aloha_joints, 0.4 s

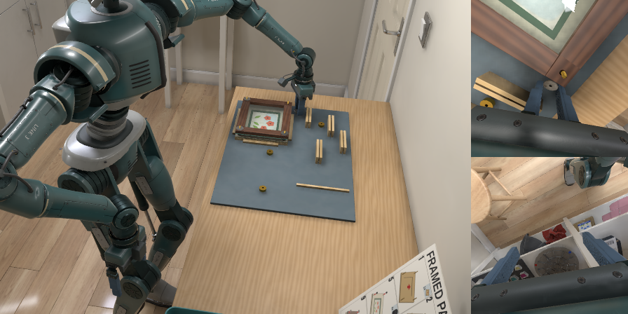R joints 71 86 -123 129 -130 54 -123, 222 -352 16, 0 -1 -100, 1 100 -1, 110. L joints 75 68 -110 68 -82 56 -150, 429 535 23, 0 0 -100, -52 85 0, 24. Torso joints 461. Base. Camera 702 -1020 1003, -25 75 -61, 94 34 4
[1.304, 1.186, -1.914, 1.185, -1.430, 0.984, -2.615, 0.21, 1.242, 1.505, -2.147, 2.251, -2.267, 0.937, -2.141, 1.00, 0.461, 0.000, 0.000, 0.000]

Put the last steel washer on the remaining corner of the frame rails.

[1.298, 1.179, -1.908, 1.155, -1.415, 0.988, -2.642, 0.35, 1.242, 1.505, -2.147, 2.251, -2.266, 0.937, -2.141, 1.00, 0.461, 0.000, 0.000, 0.000]
